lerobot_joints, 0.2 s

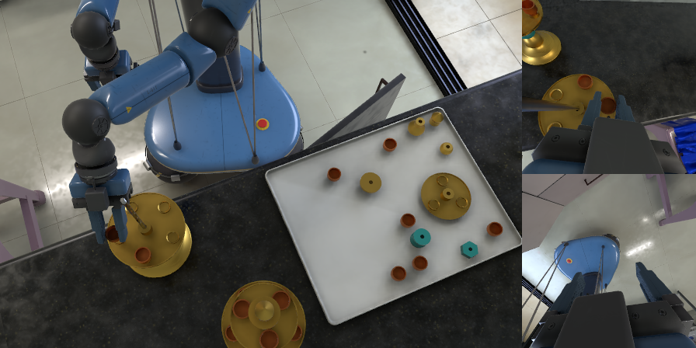R joints 2 -30 140 0 -109 -2, 240 -220 -1, 0 0 -100, 0 -100 0, 94. L joints -43 43 69 -26 -82 40, 653 -181 161, 64 0 -76, 0 -100 0, 29. Torso joints 639. Base. Camera 910 74 1062, -37 3 -93, 8 100 0
{"right_j1.pos": 1.5, "right_j2.pos": -30.4, "right_j3.pos": 139.9, "right_j4.pos": 0.0, "right_j5.pos": -109.5, "right_j6.pos": -1.5, "right_grip.pos": 100, "left_j1.pos": -42.7, "left_j2.pos": 43.5, "left_j3.pos": 69.0, "left_j4.pos": -26.1, "left_j5.pos": -81.5, "left_j6.pos": 39.5, "left_grip.pos": 31, "t1.pos": 639.2, "forward.pos": 0.0, "left.pos": 0.0, "turn_left.pos": 0.0}

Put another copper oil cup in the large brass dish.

{"right_j1.pos": 1.5, "right_j2.pos": -30.4, "right_j3.pos": 139.9, "right_j4.pos": 0.0, "right_j5.pos": -109.5, "right_j6.pos": -1.5, "right_grip.pos": 100, "left_j1.pos": -42.6, "left_j2.pos": 43.2, "left_j3.pos": 68.8, "left_j4.pos": -26.1, "left_j5.pos": -81.1, "left_j6.pos": 39.6, "left_grip.pos": 24, "t1.pos": 639.2, "forward.pos": 0.1, "left.pos": 0.1, "turn_left.pos": 0.0}
